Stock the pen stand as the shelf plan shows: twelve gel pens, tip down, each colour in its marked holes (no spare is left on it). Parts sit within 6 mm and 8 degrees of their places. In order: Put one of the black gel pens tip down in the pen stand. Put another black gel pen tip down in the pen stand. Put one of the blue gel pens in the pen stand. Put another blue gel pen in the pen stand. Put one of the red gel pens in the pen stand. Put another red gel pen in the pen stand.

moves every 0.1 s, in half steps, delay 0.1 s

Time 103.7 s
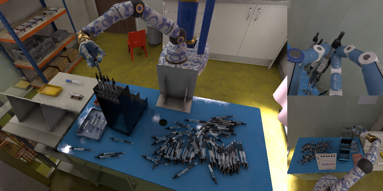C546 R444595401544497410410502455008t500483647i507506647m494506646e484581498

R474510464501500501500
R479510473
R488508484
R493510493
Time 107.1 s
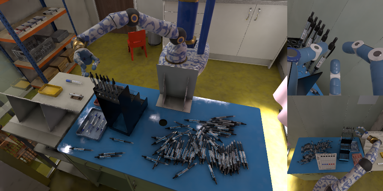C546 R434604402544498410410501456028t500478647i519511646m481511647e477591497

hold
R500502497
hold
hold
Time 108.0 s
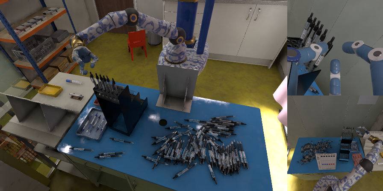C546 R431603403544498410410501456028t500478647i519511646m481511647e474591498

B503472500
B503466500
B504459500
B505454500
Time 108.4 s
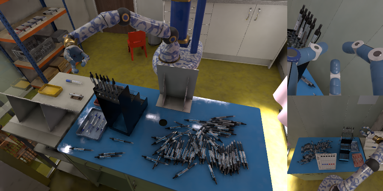C546 R417603408544498410410501456028t500478647i519511646m481511647e460591502

B505450500
B505446500
B505443500
B506442500
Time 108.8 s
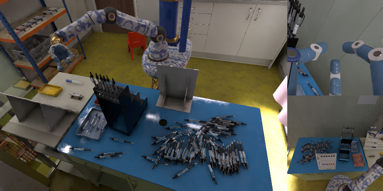C546 R395603415544498410410501456028t500478647i519511646m481511647e438591509

B506441500
B506441500
B505443500
B505445500
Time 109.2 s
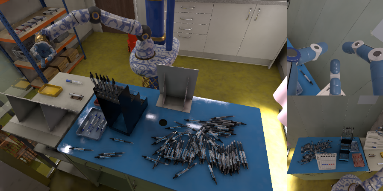C546 R371603423544498410410501456028t500478647i519511646m481511647e415591517

B505448500
B505452500
B504456500
B504462500
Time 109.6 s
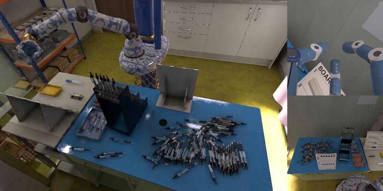C546 R351603429545498410410501455028t500478647i519511646m481511647e395591523

B503468500
B502475500
B502482500
B501490500
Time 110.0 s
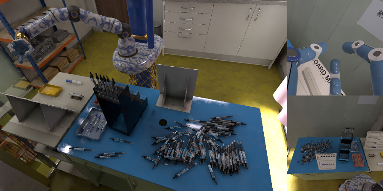C546 R341603433545498410410501455028t500478647i519511646m481511647e384591527

hold
hold
hold
hold
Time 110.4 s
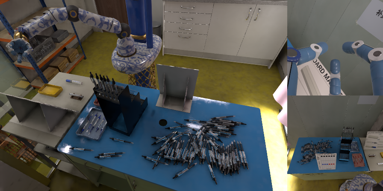C546 R340603433544498410410501455028t500478647i519511646m481511647e383591527

hold
hold
hold
R511518500502498514500t500501500i499499500m501499500
R526540498505494531500t500503499i497498499m504497498
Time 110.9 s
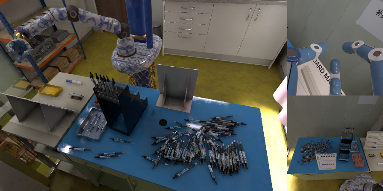C546 R341605433545500411411498455028t500478647i519511646m481511647e384590527

R541558488507488551500t500501500i499499500m501499500
R551568479508484564500
R554568473508480572500
R554564473507474574500
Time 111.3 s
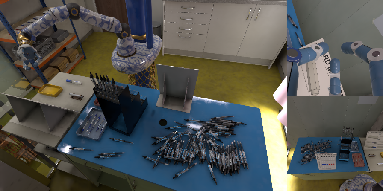C546 R351619429549525416425463445025t500480646i517510646m482510647e388585524

R556564472507470574500
R559564472508468572500
R563562470507464571500
R564564469507462568500
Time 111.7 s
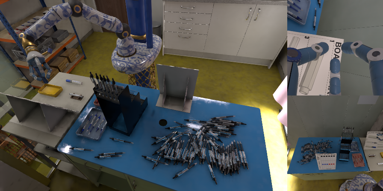C546 R364634423546553429468436431025t500480647i518510646m482510647e396579517

R566568468508460564500
R569568471511458561500
R571568471513456560500
R573570472514454556500
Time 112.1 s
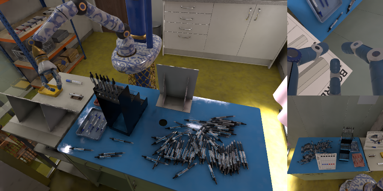C546 R378650417536576447522437425025t500480647i518510646m482510647e406575510

R573570472517454553500
R573570475517452550500
R573572478521452546500
R574574482524452543500
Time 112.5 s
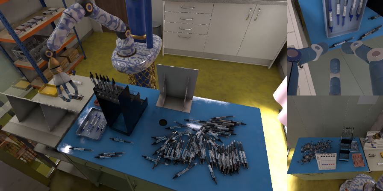C546 R393666413521592468567462436025t500480647i518510646m482510647e416576499

R575578484527452537500
R577582488527454532500
R572584492526460525500
R565580496524468519500
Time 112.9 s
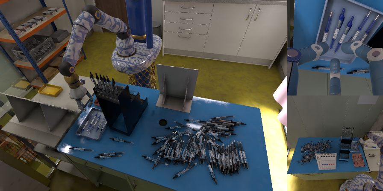C546 R409684411506599491591491459025t500480647i518510646m482510647e427583486

R547564500517480512500
R530548502511490506500
R514524503
R506508500
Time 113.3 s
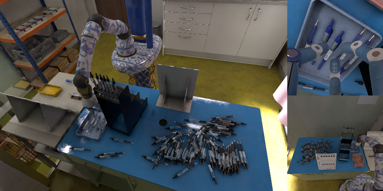C546 R416695411500600500595500468025t500480647i518510646m482510647e432589479

hold
hold
R503512492
R508524482
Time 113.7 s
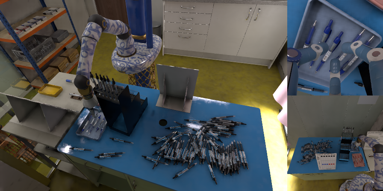C546 R416696410500600500595500468025t500480647i518510646m482510647e432590478

R508532476500498500500
R506536480
R503536489
R502532496
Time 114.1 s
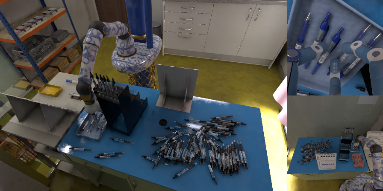C546 R417703406501600500595500469025t500480647i518510646m482510647e432597474

R500524500
R500518500
R500510500
hold
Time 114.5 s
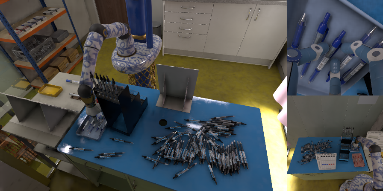C546 R418706406500600500595500469025t500480646i518510646m482510647e432599473

Rt500504500i496498500m504498500
hold
Rt500505500
Rt500504500i497498500m504497500
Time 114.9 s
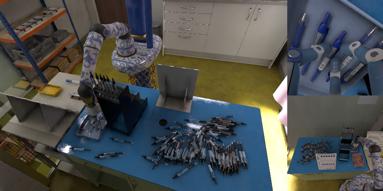C546 R417706406500600500595500469018t500483646i514508646m486509646e432599473

Rt500499500i497498500m504497500
Ri497498500m504497500
Ri496498500m505497500
Ri496498500
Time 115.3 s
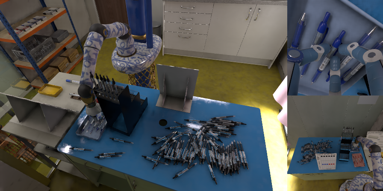C546 R418706406500600500595500469014t500482646i512507646m488506647e432599473

Ri496498500m505498500
Ri496498500m505497500
Ri496497500m505497500
Ri496497500m505497500
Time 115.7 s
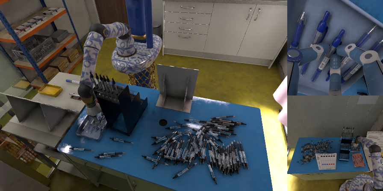C546 R418706406500600499595499469010t500481647i509505647m492505647e432599474

Ri496497500
Rt500502499i498498498m503498498
Rt500506498i494496496m507496496
Rt500507497i493496495m508495494
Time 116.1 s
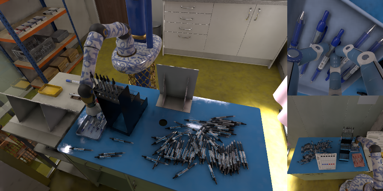C546 R418706406501600499595499469008t500480647i507505647m494504647e432599474

R497502503
R499490501m507495496
R499468501e513480507
R501442501e512468513
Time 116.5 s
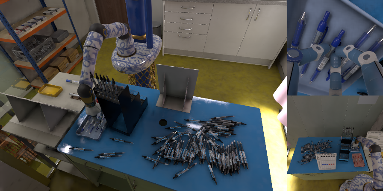C546 R417703406500600500595500469007t500482646i507505646m494504647e432597474

R501442501
R499470501
hold
hold
